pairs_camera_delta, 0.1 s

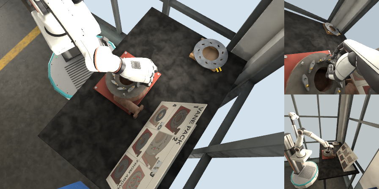R -2 -82 909, 7 32 94, 99 -17 -2, 13, tips 24 41 154, 25 89 156, 9 61 105, -14 57 93, -30 57 84. Base. Camera 881, 0 -32 -95

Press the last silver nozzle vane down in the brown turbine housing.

position x=-5 y=-6 z=+4 rotation rx=+0.1 ry=+2.5 rz=+6.0 grip=+1 thumb thumb_x=-1 thumb_y=-1 thumb_z=+2 index index_x=+0 index_y=+0 index_z=+0 middle middle_x=+0 middle_y=+0 middle_z=+0 ring ring_x=+0 ring_y=+0 ring_z=+0 little little_x=+0 little_y=-1 little_z=+1 | base forward=+0 left=+0 turn_left=+0.0
